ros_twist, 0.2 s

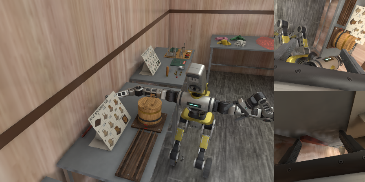R 438 -742 6, 74 -4 -67, 5 100 0, 94. L 248 283 253, 17 -68 -71, 17 -69 70, 110. Base. Camera 1544 272 1117, -76 -42 -50, -47 88 -4

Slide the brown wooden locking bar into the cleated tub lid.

right_twist: {linear: {x: 0.002, y: 0.001, z: -0.002}, angular: {x: 0.00, y: 0.00, z: 0.02}}
right_gripper: {position: 0.074}
left_twist: {linear: {x: 0.000, y: 0.000, z: 0.000}, angular: {x: 0.00, y: 0.00, z: 0.00}}
left_gripper: {position: 0.110}
cmd_vel: {linear: {x: 0.000, y: 0.000}, angular: {z: 0.00}}
